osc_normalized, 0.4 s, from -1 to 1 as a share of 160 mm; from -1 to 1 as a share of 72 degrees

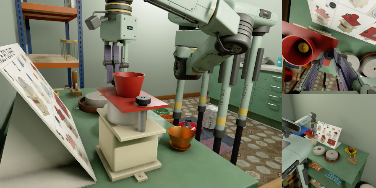R 711 162 1046, 0 0 -100, 14 -99 0, 28. Base. Camera 965 590 1135, -60 -76 -26, -79 61 5

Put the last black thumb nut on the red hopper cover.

[0.001, 0.002, -0.001, 0.000, -0.001, -0.625, 0.70, 0.000, 0.000, 0.000]
